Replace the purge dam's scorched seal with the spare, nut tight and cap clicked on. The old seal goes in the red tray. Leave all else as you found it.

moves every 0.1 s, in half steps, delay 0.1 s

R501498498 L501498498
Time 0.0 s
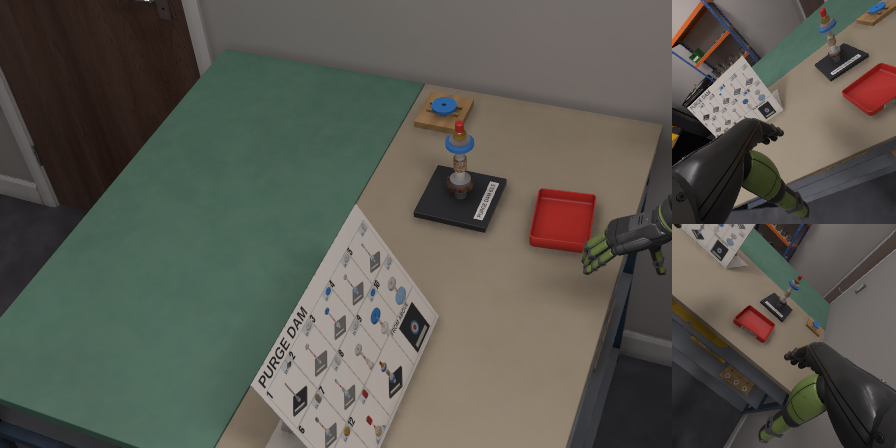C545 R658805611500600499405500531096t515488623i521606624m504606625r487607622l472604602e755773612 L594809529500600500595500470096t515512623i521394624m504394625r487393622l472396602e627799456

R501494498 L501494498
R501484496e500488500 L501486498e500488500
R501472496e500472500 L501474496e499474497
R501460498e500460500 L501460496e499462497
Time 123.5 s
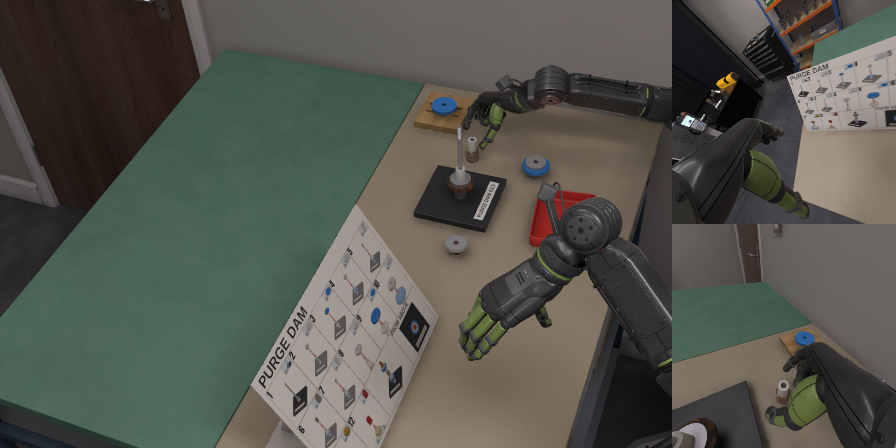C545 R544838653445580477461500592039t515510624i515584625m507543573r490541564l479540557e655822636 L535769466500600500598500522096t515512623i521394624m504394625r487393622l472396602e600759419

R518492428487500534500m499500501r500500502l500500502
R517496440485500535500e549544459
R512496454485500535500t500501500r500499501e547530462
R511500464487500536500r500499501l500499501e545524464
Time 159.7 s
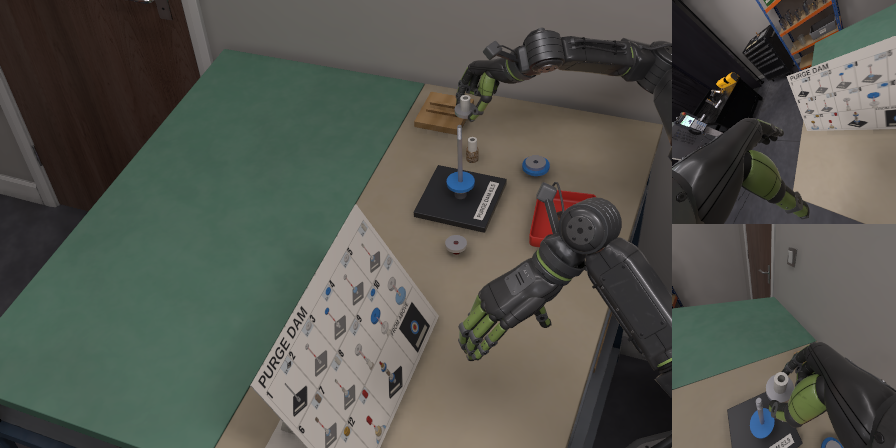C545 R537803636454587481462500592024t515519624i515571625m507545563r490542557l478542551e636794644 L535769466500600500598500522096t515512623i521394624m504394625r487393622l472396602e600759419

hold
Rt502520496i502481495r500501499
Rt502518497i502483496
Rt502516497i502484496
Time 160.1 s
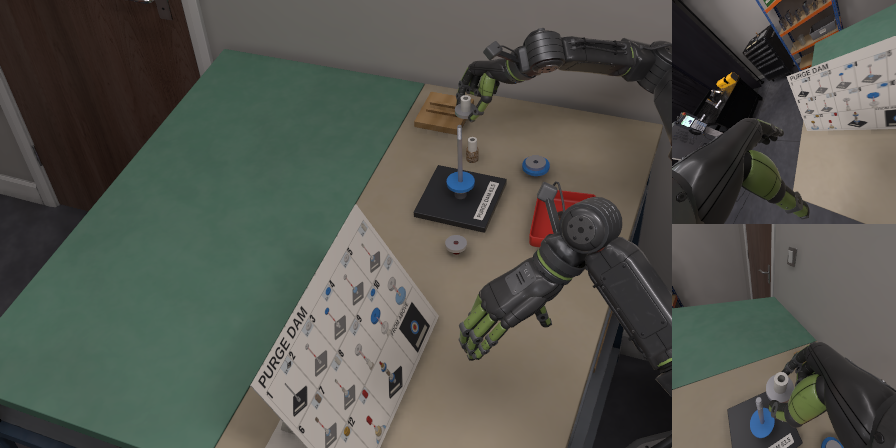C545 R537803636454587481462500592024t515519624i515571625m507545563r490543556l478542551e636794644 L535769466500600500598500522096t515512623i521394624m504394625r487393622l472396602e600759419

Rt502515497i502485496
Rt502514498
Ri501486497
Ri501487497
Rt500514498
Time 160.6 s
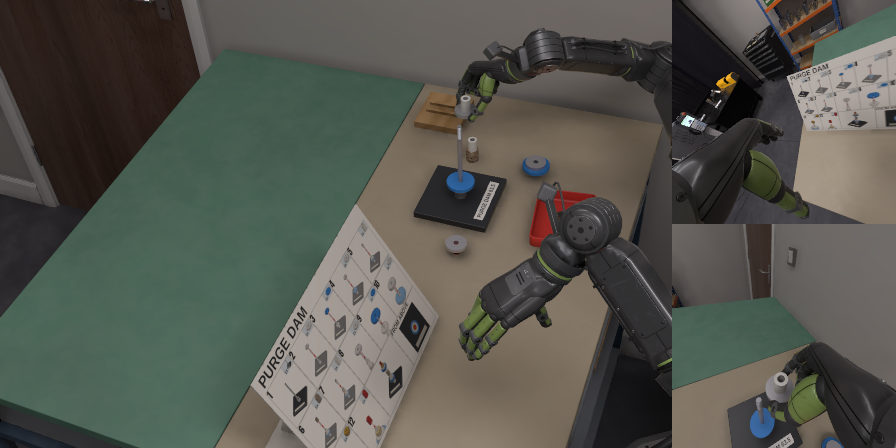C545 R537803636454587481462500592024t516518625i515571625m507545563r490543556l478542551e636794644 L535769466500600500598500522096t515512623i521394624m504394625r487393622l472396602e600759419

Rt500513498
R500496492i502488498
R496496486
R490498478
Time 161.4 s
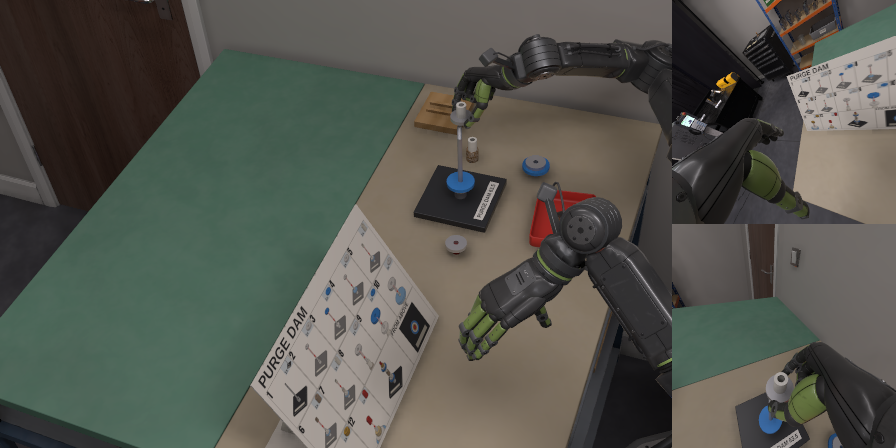C545 R533804630454587481462500592025t515519625i515571626m507545563r490543556l478542551e631793643 L535769466500600500598500522096t515512623i521394624m504394625r487393622l472396602e600759419

R499504489
R500506494
R501506496
R503506499
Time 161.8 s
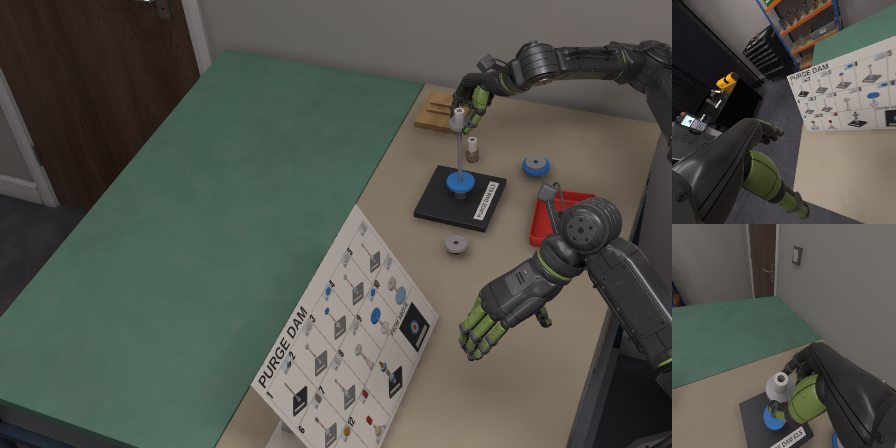C545 R533806628454587481462500592025t515519625i515571626m507545563r490543556l478542551e631792643 L535769466500600500598500522096t515512623i521394624m504394625r487393622l472396602e600759419

R503506499
hold
hold
hold
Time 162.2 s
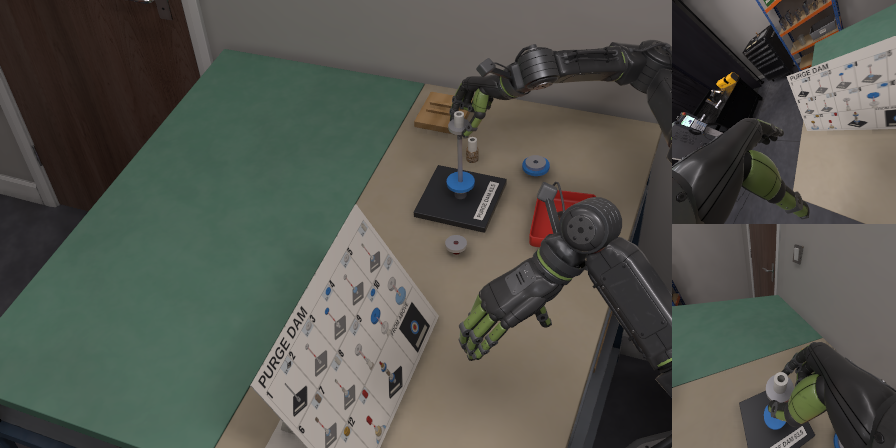C545 R533807628454587481462500592025t515519625i515571626m507545563r490543556l478542551e632792644 L535769466500600500598500522096t515512623i521394624m504394625r487393622l472396602e600759419

R503498499e497506497
R503500499
R503502499
R503504499
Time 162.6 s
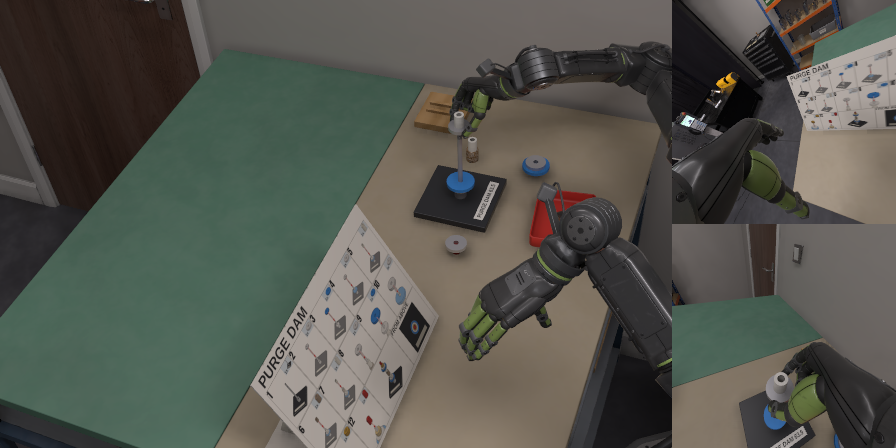C545 R533808629454587481462500592025t515519625i515571626m507545563r490543556l478542551e631793643 L535769466500600500598500522096t515512623i521394624m504394625r487393622l472396602e600760419

R503504499
R503502499
hold
hold
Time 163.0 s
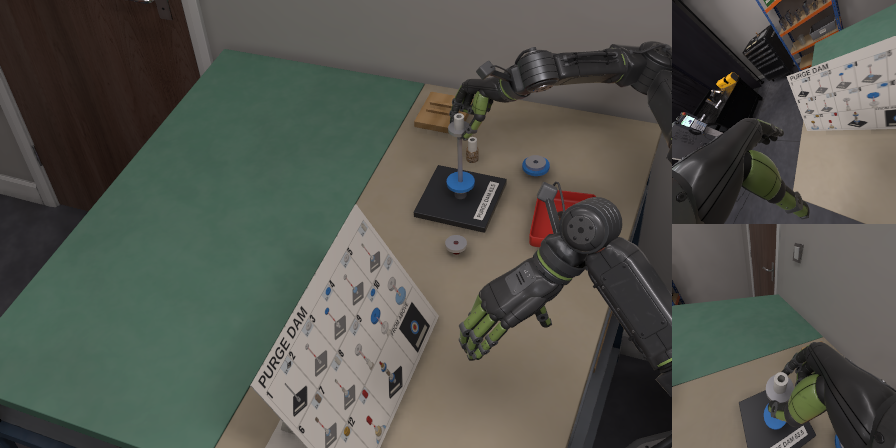C545 R533808629454587481462500592025t515518625i515571626m507545563r490543556l478542551e632793644 L535769466500600500598500522096t515512623i521394624m504394625r487393622l472396602e600759419

hold
R503508497
R503516497
R503520499
R503518499
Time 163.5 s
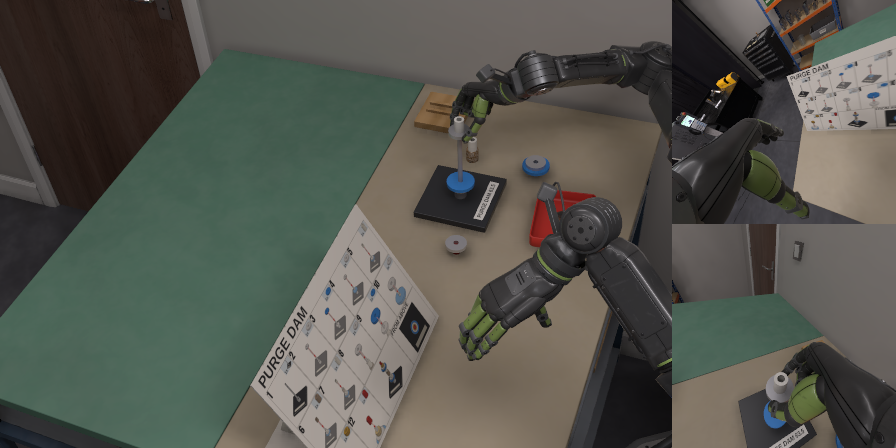C545 R533812629454587481462500592025t515519625i515571626m507545563r490543556l478542551e633793644 L535769466500600500598500522096t515512623i521394624m504394625r487393622l472396602e600759419

R503514497
R503510497
hold
hold
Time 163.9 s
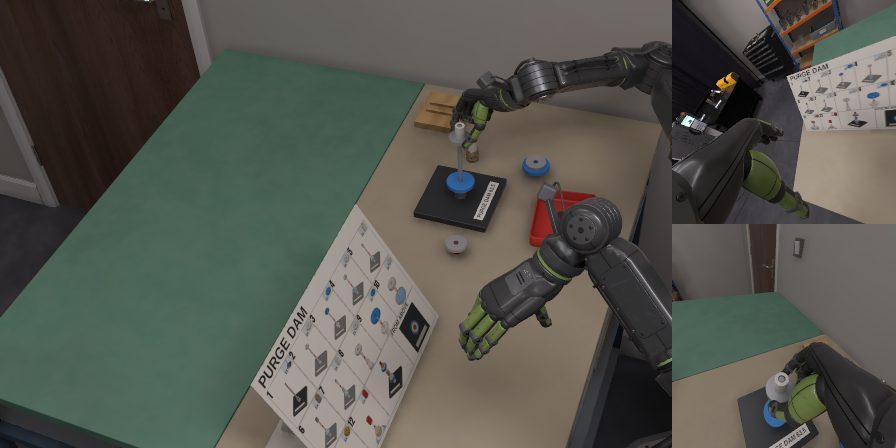C545 R533815628454587481462500592025t515519625i515571626m507545563r490543556l478542551e634793644 L535769466500600500598500522096t515512623i521394624m504394625r487393622l472396602e600759419

hold
R503508499
R503522499
R503542499
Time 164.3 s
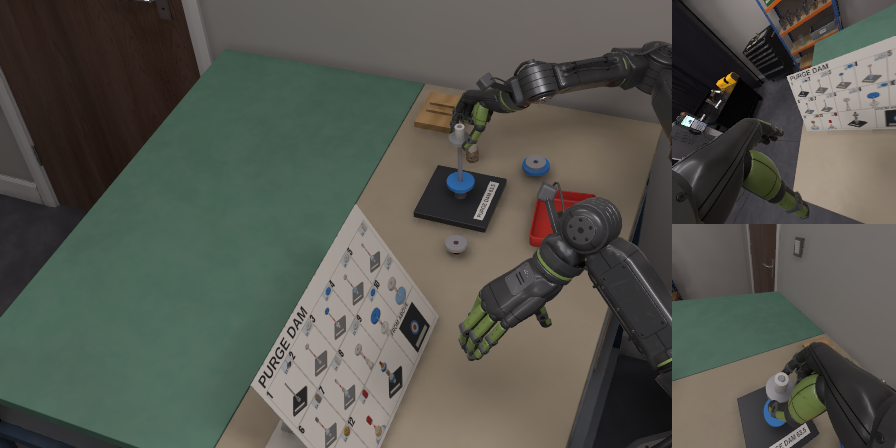C545 R533817628454587481461500592025t515519625i515571626m507545563r490543556l478542551e635793644 L535769466500600500598500522096t515512623i521394624m504394625r487393622l472396602e600759419

R504560499
R504570499
R503570497
R503566497e502504501 Le500500500
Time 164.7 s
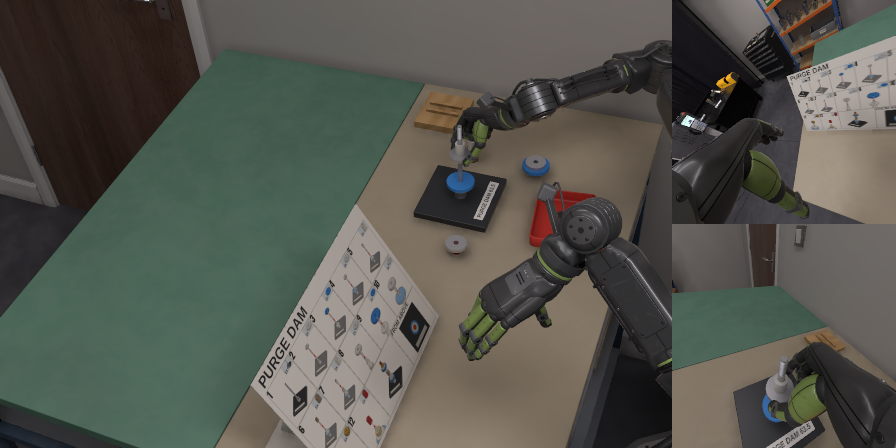C545 R533830628454587481461500592024t515519625i515571626m507545563r490543556l478542551e637793644 L535769466500600500598500522096t515512623i521394624m504394625r487393622l472396602e600759419

R504558499
R504538499
R504522499
R503508499
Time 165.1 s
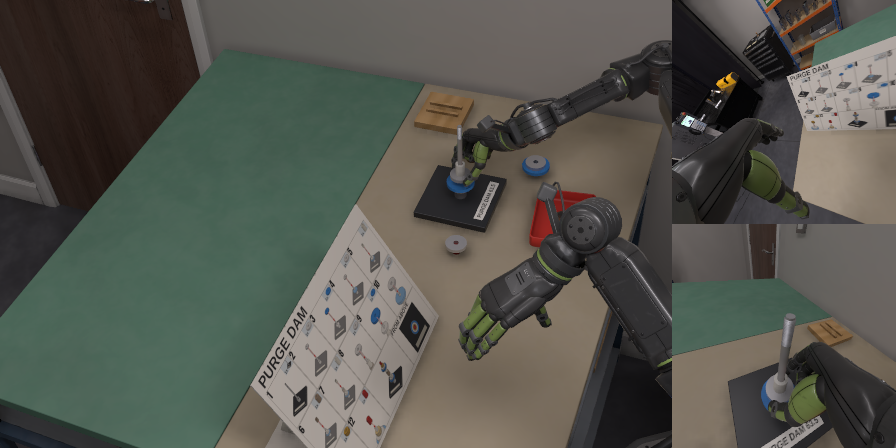C545 R533842628454587481461500592024t515519625i515571626m507545563r490543556l478542551e637793644 L535769466500600500598500522096t515512623i521394624m504394625r487393622l472396602e600759419

hold
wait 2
Rt500506499i501494499
Rt499500500i499500500
Rt500498500i500502500
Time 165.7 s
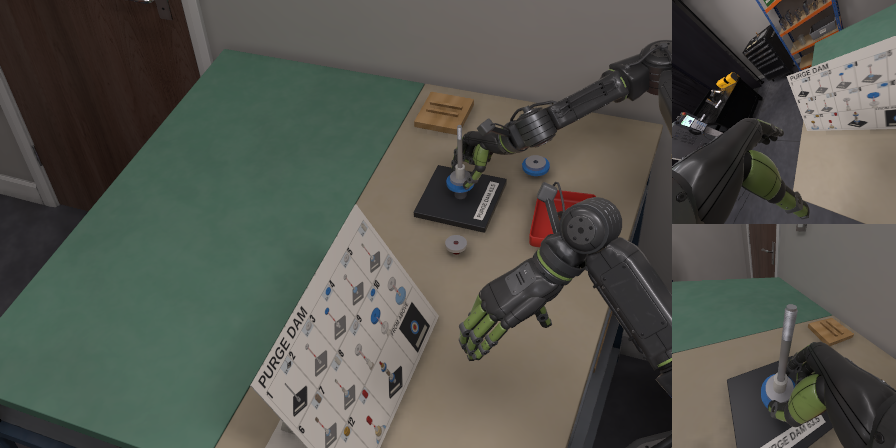C545 R533842628454587481462500592026t515517625i515572626m507545563r490543556l478542551e637793644 L535769466500600500598500522096t515512623i521394624m504394625r487393622l472396602e600759419

R504496499500498500500t500496500i500504500
R512492502t500494500i500509500m500499503r500499502l500499502
R523484507i500509500m500499507r500497503l500498504
R547476519t500499500i500504500m500498507r500498506l500499503
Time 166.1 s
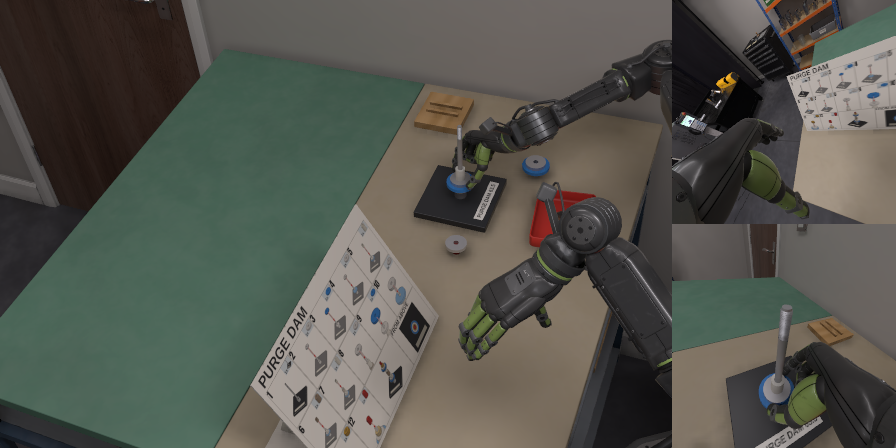C545 R535841629454587480461500592035t515512625i515580626m507544566r490541558l478540553e640793644 L535769466500600500598500522096t515512623i521394624m504394625r487393622l472396602e600759419

R566470531t500502500m500500506r500499504l501498503
R560472550i500499500m500500505l501498503e573504489
R539476571500502500500r500500502l501499503e554506489
R510482589r500500502e525504495
